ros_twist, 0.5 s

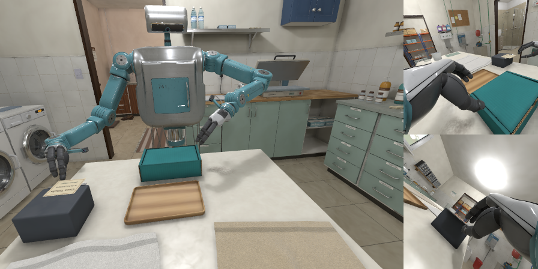R 619 -336 82, 75 35 -56, 50 24 83, 18, tips 15 31 124, 21 63 125, 4 63 126. L 531 111 131, 6 -61 -79, -93 25 -27, 66, tips 15 -7 124, 21 -87 125, 4 -87 125. Base. Camera 1154 36 384, -93 11 -35, 13 99 -2

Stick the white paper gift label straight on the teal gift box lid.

right_twist: {linear: {x: 0.050, y: 0.023, z: -0.003}, angular: {x: 0.00, y: 0.00, z: 0.00}}
right_gripper: {position: 0.017}
right_thumb: {thumb_x: 0.000, thumb_y: 0.000, thumb_z: 0.000}
right_index: {index_x: 0.000, index_y: 0.000, index_z: 0.000}
right_middle: {middle_x: 0.000, middle_y: 0.000, middle_z: 0.000}
left_twist: {linear: {x: 0.000, y: 0.000, z: 0.000}, angular: {x: 0.00, y: 0.00, z: 0.00}}
left_gripper: {position: 0.028}
left_thumb: {thumb_x: 0.000, thumb_y: -0.038, thumb_z: 0.000}
left_index: {index_x: 0.001, index_y: 0.045, index_z: -0.001}
left_middle: {middle_x: 0.000, middle_y: 0.043, middle_z: -0.001}
cmd_vel: {linear: {x: 0.000, y: 0.000}, angular: {z: 0.000}}
